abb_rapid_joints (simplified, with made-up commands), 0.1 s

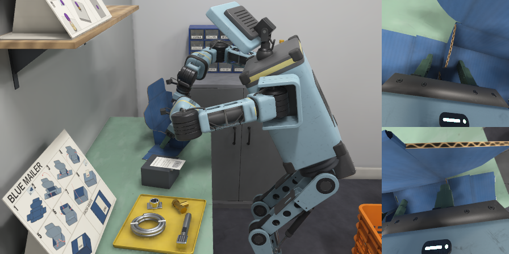R joints 130 28 -105 107 77 -77 88, 533 -105 85, 33 -5 -94, -12 -99 1, 0. L joints 109 33 -96 116 46 -78 84, 526 97 18, 52 -5 -85, -9 -100 0, 60. Torso joints 386. Base. Camera 63 1674 751, 20 -91 -37, -98 -21 0
T_ROB_R: MoveAbsJ [130.0,27.8,-105.1,107.0,77.3,-77.4,88.0], v10, fine, tool0;
T_ROB_R: g_MoveTo 0.0;
T_ROB_L: MoveAbsJ [109.4,32.7,-96.4,115.8,46.5,-78.3,84.0], v10, fine, tool0;
T_ROB_L: g_MoveTo 60.1;
Set_torso [385.8];
Set_base [0.0,0.0,0.0];

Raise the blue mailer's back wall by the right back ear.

T_ROB_R: MoveAbsJ [129.7,27.8,-105.8,108.3,74.9,-77.1,89.9], v60, fine, tool0;
T_ROB_R: g_MoveTo 0.4;
T_ROB_L: MoveAbsJ [108.9,33.1,-96.8,115.1,46.5,-77.4,83.4], v150, fine, tool0;
T_ROB_L: g_MoveTo 60.4;
Set_torso [384.9];
Set_base [0.0,-0.1,0.0];
